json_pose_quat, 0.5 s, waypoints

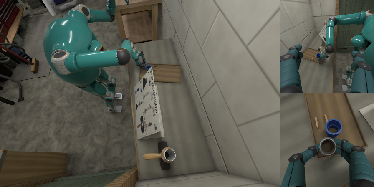R 474 18 829, 51 -17 -84, -34 -94 -1, 31, tips 0 -24 145, 12 23 147, -12 25 146. L 319 247 1195, 23 -92 -32, -97 -21 -11, 126, tips 0 75 145, 12 -74 147, -12 -74 147. Base. Camera 507 -706 1697, -7 44 -89, 100 -1 -8
{"right": {"position": [0.474, 0.018, 0.829], "rotation": [0.043, 0.945, -0.165, 0.280], "gripper": 0.031, "thumb": [0.000, -0.024, 0.145], "index": [0.012, 0.023, 0.147], "middle": [-0.012, 0.025, 0.146]}, "left": {"position": [0.319, 0.247, 1.195], "rotation": [0.330, 0.612, -0.535, 0.479], "gripper": 0.126, "thumb": [0.000, 0.075, 0.145], "index": [0.012, -0.074, 0.147], "middle": [-0.012, -0.074, 0.147]}, "base": [0.000, 0.000, 0.000]}

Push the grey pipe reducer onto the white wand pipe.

{"right": {"position": [0.474, 0.008, 0.909], "rotation": [0.043, 0.944, -0.165, 0.281], "gripper": 0.017, "thumb": [0.000, -0.002, 0.136], "index": [0.012, 0.004, 0.140], "middle": [-0.012, 0.007, 0.141]}, "left": {"position": [0.318, 0.248, 1.196], "rotation": [0.331, 0.611, -0.536, 0.480]}}
